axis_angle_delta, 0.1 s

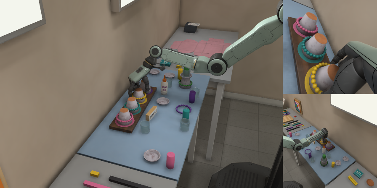R 756 162 886, 1 1 -100, 63 78 1, 58, tips 19 3 149, 19 106 150, 8 54 76, -13 51 68. Base. Camera 151 1353 1699, 38 -77 -52, -90 -44 -1

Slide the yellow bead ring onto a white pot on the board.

position: 0.0 0.0 -0.1; rotation: -0.95 -0.29 -0.11 0.1; gripper: 5.9; thumb: 0.0 -0.1 0.0; index: 0.0 0.1 0.0; middle: 0.0 0.0 0.0; ring: 0.0 0.0 0.0
base: 0.0 0.0 0.0
